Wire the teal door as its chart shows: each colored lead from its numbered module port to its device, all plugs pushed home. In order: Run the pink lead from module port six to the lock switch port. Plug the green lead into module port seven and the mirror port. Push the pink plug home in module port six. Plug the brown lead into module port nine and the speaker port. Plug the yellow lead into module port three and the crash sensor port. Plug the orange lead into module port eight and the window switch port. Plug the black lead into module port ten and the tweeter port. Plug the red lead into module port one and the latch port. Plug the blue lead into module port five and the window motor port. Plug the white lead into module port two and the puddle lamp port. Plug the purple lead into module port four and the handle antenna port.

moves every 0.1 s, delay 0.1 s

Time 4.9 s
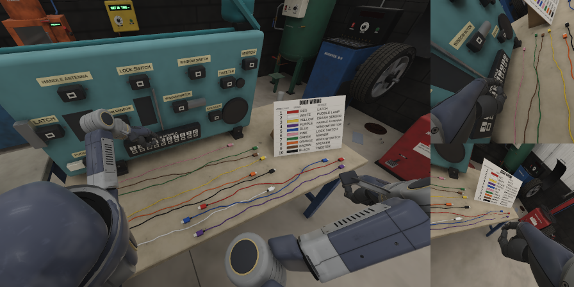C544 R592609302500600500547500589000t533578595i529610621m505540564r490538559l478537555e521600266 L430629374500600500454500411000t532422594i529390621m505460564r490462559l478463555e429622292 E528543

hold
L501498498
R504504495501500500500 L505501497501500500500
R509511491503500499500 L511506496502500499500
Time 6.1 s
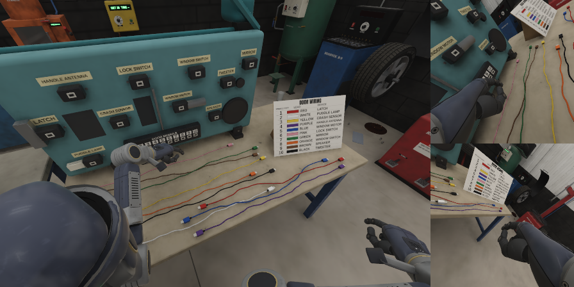C544 R614638283510598519545479587000t533578595i529610621m505540564r490538559l478537555e529619252 L457647368510598519454522414000t532422594i529390621m505460564r490462559l478463555e450636269 E528543

R528536474508501496500 L534522490507500496500
R526534475507500496500 L533521490507500496500
R521527480506500497500 L526517492506500497500
R515519486504500498500 L518512494504500498500
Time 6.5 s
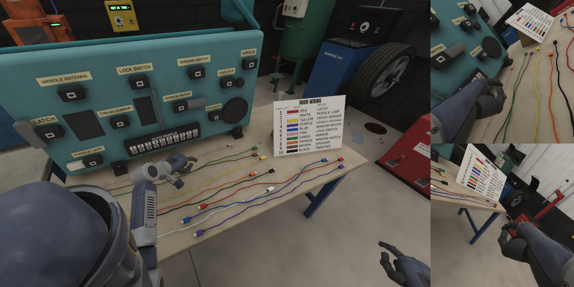C544 R625653274515595529544467584000t533578595i529610621m505540564r490538559l478537555e535626245 L471656365515595529456532416000t532422594i529390621m505460564r490462559l478463555e460637257 E528543

R507510493 L509506497
L502502499501500499500
R499499499
hold
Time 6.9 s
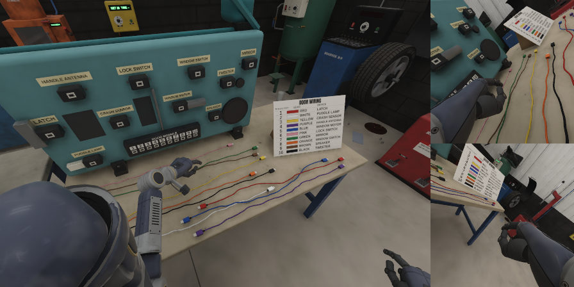C544 R627655272516594530544466583000t533578595i529610621m505540564r490538559l478537555e536627244 L473658364516594530456534417000t532422594i529390621m505460564r490462559l478463555e461637255 E528543

L500499499
hold
hold
L500498498
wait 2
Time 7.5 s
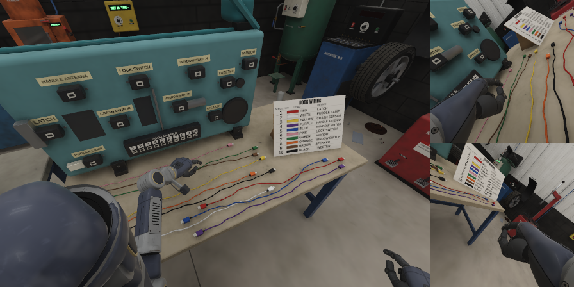C544 R627655272516594530544466583000t533578595i529610621m505540564r490538559l478537555e536627244 L474658364516594530456535417000t532422594i529390621m505460564r490462559l478463555e462637254 E528543

hold
E494501
E474505
E443511
R500500499 E416516
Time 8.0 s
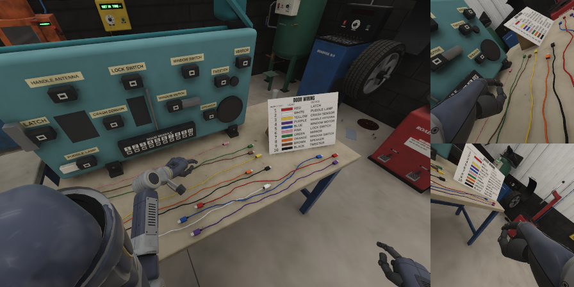C545 R622655284513594532536466587000t533578595i529610621m505540564r490538559l478537555e534627247 L460657361513594532464534413000t532422594i529390621m505460564r490462559l478463555e459637251 E523544

E405518
E417515
E446510
hold
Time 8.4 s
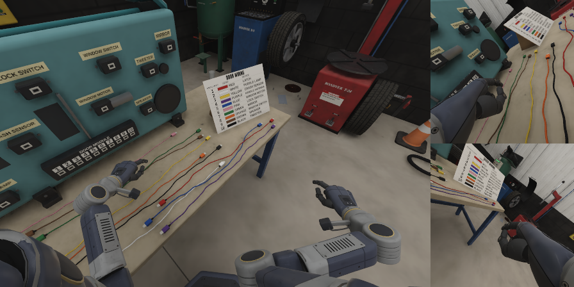C549 R593653323501594534503466594000t533578595i529610621m505540564r490538559l478537555e524625258 L415655338501594534497534406000t532422594i529390621m505460564r490462559l478463555e452635235 E502548

hold
hold
hold
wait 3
B502499505
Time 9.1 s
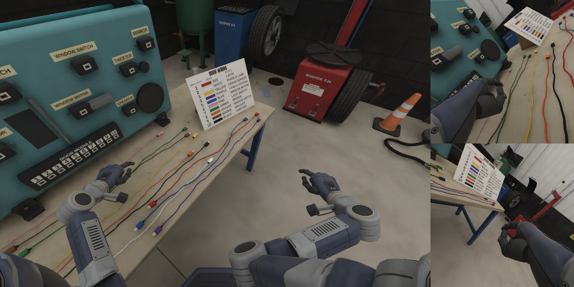C549 R590653326500594534500466594000t533578595i529610621m505540564r490538559l478537555e523625259 L411655335500594534500534406000t532422594i529390621m505460564r490462559l478463555e452635233 E500548

B505498515
L500500500 B508497526
B511496535
B514494544
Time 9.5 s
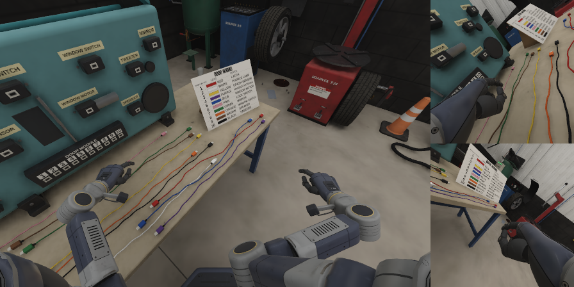C549 R590653326500594534500466594000t533578595i529610621m505540564r490538559l478537555e523625261 L411655336500594534500534406000t532422594i529390621m505460564r490462559l478463555e452635233 E500548

B517493553
B519493561
B521493568
B523492573
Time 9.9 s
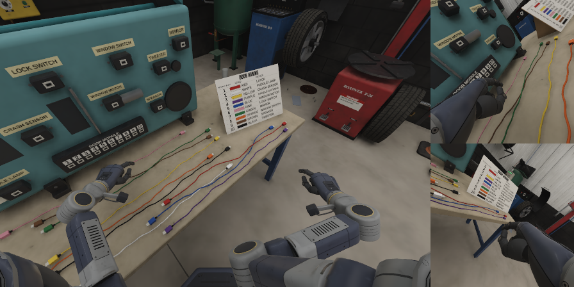C549 R590653326500594534500466594000t533578595i529610621m505540564r490538559l478537555e522625261 L411655336500594534500534406000t532422594i529390621m505460564r490462559l478463555e451635233 E500548

B525491576
B525491578
B525491579
B525492579
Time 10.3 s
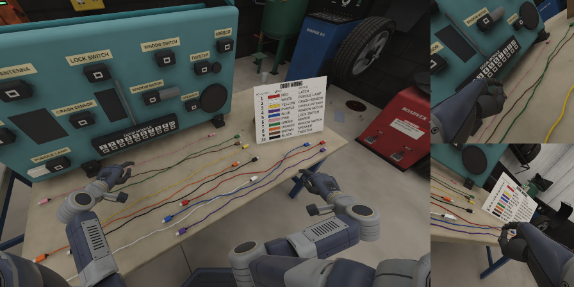C549 R590653326500594534500466594000t533578595i529610621m505540564r490538559l478537555e522625261 L411655336500594534500534406000t532422594i529390621m505460564r490462559l478463555e452635233 E500548

B525492577
B524492574
B522492569
R500499499501501500500 B520492563
